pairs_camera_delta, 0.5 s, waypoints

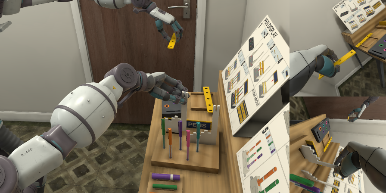R 131 6 1014, 86 50 11, 22 -56 80, 1, tips 22 46 153, 30 67 154, 6 67 155. L 121 -299 1497, 18 84 52, -93 -2 36, 21, tips 26 -67 146, 30 -109 154, 6 -107 155. Base. Camera 769, -6 -83 -56

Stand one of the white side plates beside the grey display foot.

R: position x=+1 y=-71 z=+21 rotation rx=+0.0 ry=-3.3 rz=-1.9 grip=-1 thumb thumb_x=+1 thumb_y=+13 thumb_z=-4 index index_x=-1 index_y=-8 index_z=-3 middle middle_x=+0 middle_y=-5 middle_z=-2 | L: position x=+0 y=+0 z=+0 rotation rx=+0.0 ry=-0.1 rz=-0.1 grip=-15 thumb thumb_x=-1 thumb_y=-12 thumb_z=-6 index index_x=+0 index_y=+7 index_z=+0 middle middle_x=+1 middle_y=+7 middle_z=-1 | base forward=+0 left=+0 turn_left=+0.0
